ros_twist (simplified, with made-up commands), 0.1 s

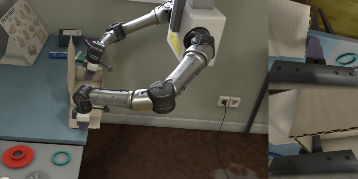R 545 -23 32, 25 -3 -97, 11 99 0, 3. L 589 380 23, 0 0 -100, 12 99 1, 0. Base. Camera 642 1431 965, -20 -80 -57, -98 18 10

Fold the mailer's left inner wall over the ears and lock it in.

right_twist: {linear: {x: 0.000, y: 0.000, z: 0.000}, angular: {x: 0.00, y: 0.00, z: 0.00}}
right_gripper: {position: 0.004}
left_twist: {linear: {x: -0.005, y: -0.018, z: -0.041}, angular: {x: 0.00, y: 0.00, z: 0.00}}
left_gripper: {position: 0.003}
cmd_vel: {linear: {x: 0.000, y: 0.000}, angular: {z: 0.00}}
